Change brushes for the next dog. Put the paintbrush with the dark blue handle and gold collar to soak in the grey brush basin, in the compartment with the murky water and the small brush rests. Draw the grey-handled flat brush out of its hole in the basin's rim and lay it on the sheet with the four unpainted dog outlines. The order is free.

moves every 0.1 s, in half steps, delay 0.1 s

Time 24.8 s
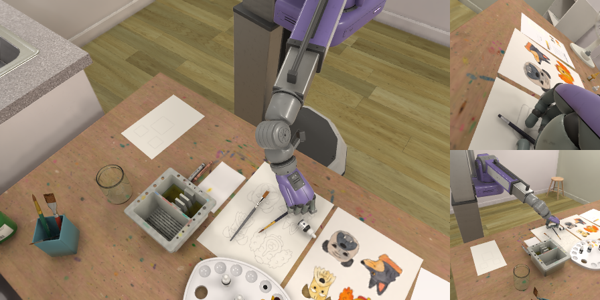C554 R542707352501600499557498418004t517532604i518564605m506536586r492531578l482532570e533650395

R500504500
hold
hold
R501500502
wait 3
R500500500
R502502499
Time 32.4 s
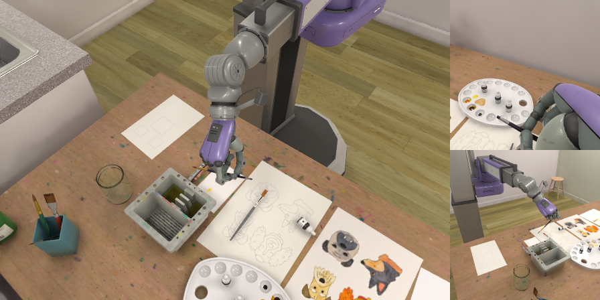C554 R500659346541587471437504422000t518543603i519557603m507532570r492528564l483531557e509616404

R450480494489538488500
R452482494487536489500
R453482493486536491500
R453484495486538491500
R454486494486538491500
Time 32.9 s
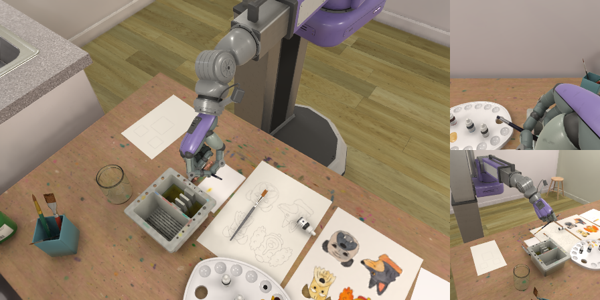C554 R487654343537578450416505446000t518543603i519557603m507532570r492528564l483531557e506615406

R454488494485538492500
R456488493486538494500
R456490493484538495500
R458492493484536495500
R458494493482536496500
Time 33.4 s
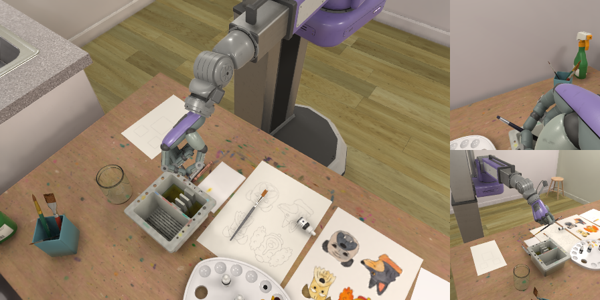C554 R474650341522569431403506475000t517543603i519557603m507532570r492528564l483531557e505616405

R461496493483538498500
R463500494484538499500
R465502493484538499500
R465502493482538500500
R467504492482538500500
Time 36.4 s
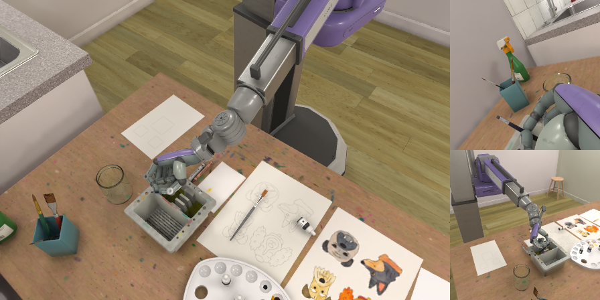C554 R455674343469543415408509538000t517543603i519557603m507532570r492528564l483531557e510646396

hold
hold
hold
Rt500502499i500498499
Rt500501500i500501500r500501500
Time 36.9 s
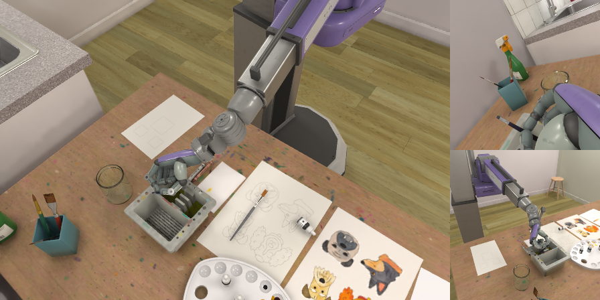C554 R455675343469543415408509538000t517543603i519557603m507532570r492528564l483531557e511648397

Rt500499500r500500499
Rr500499500
Rt500496500i500502501m500500503r500500503l500500502
Rt500492502i499505502m500501507l500500506
Rt500489501i498509502r499502509l500499508
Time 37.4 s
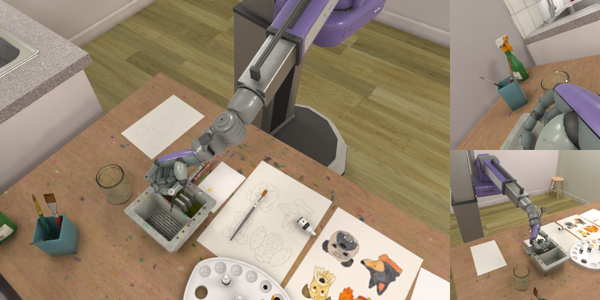C554 R455675343469543415408509538000t517541603i519558603m507532571r493528566l483531558e510648397

Rt499487501i498511502m500503510r499501506l500501507
Rt499488501i498510501r499501504l500501504
Ri499506500r500501503l500501502
Rt500495500m500501503r500501503l500501502
Rm500501503r500501503l500501502
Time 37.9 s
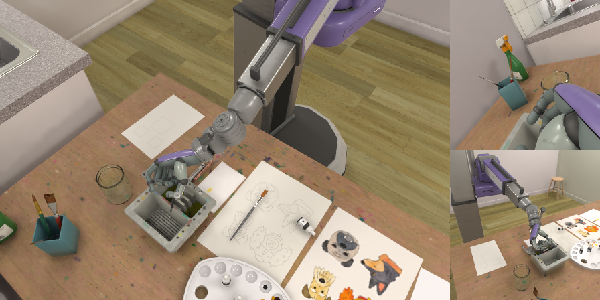C554 R455675343469543415408509538013t517525605i517571606m507535582r492530573l482531565e510648397

Rr499501503l500501505
Rm499501503
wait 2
R502494504m500500501
R505484509
R507470517
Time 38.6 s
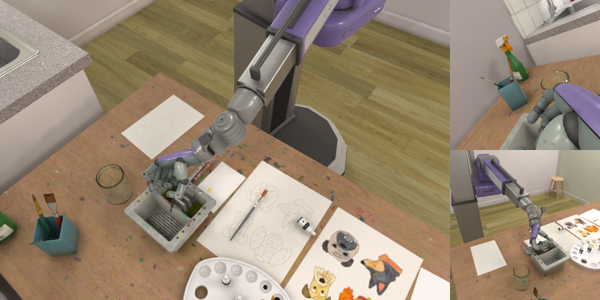C554 R455675343469543415408509538016t517523604i517572605m506536586r491531578l482532570e511648397

R510458524
R511452530
R512448532
R510452528
R510458524
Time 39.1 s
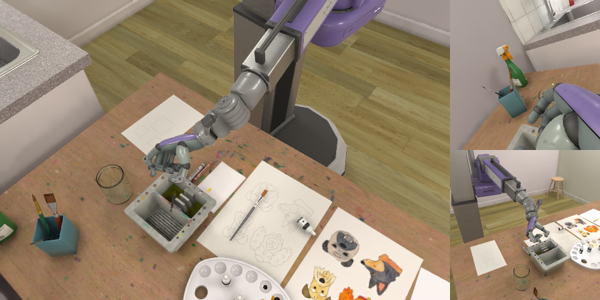C554 R457665349470543415408509538016t517523604i517572605m506536587r491531578l482532570e513639403

R507470517
R505484509
hold
R502498499
hold
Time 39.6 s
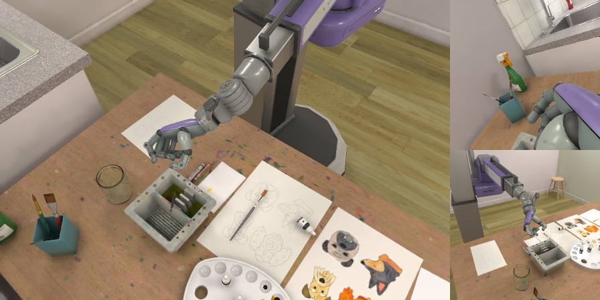C554 R458659353469543415408509538016t517523604i517572605m506536587r491531578l482532570e515634406

hold
hold
hold
hold
hold
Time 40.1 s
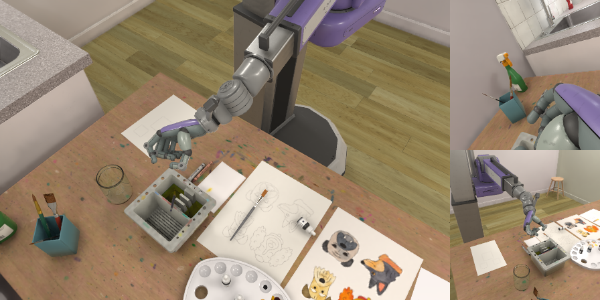C554 R458659353469543415408509538016t517523604i517572605m506536587r491531578l482532570e515634406

hold
hold
hold
hold
hold
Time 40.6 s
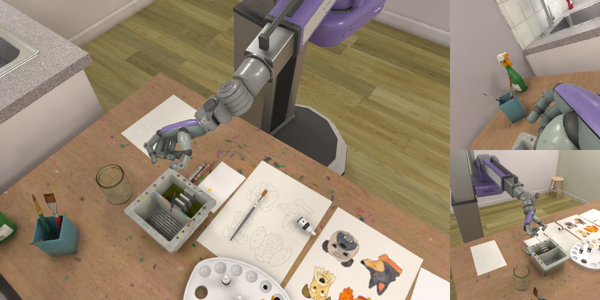C554 R458659353469543415408509538016t517523604i517572605m506536587r491531578l482532570e515634406

done
